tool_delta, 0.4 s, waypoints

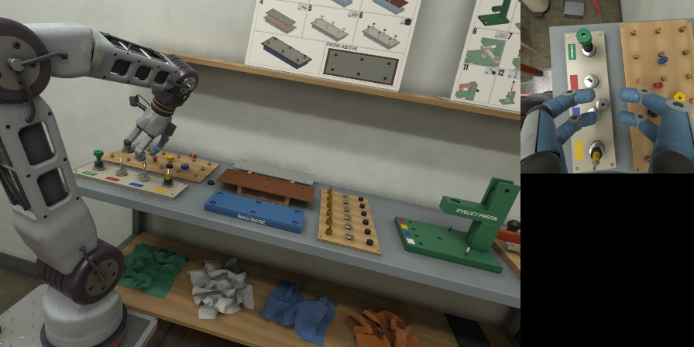R -287 314 823, -39 91 16, 28 -4 96, 29, tips 18 -23 131, 18 23 130, -18 23 131, -18 -23 131. Base. Camera 379, 6 36 93, 99 -15 0

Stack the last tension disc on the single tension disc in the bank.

R498499522495519537501i500501500m500500500r500500500 B500500500
